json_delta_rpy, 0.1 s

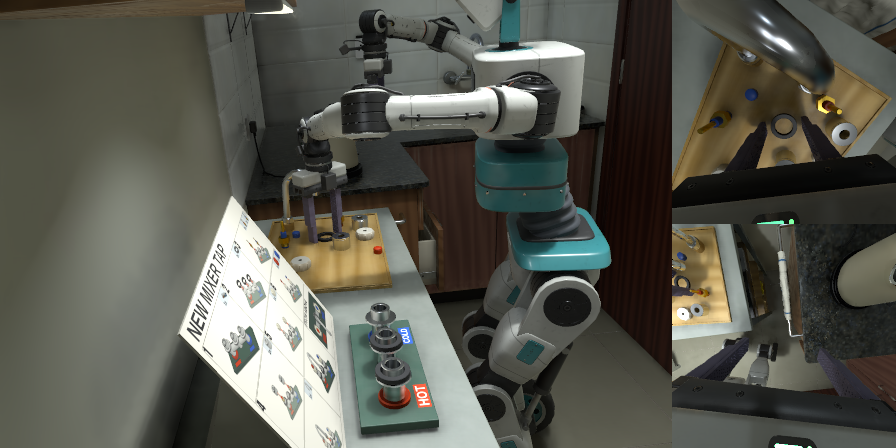R 400 -241 1070, 0 0 -100, 0 -100 0, 128. L 498 110 861, 0 0 -100, -64 -77 0, 64. Base. Camera 188 1274 1367, 22 -90 -37, -98 -20 -9

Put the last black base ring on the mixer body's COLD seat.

{"left": {"position": {"x": -0.5, "y": 0.4, "z": 0.1}, "grip": 0.34}}
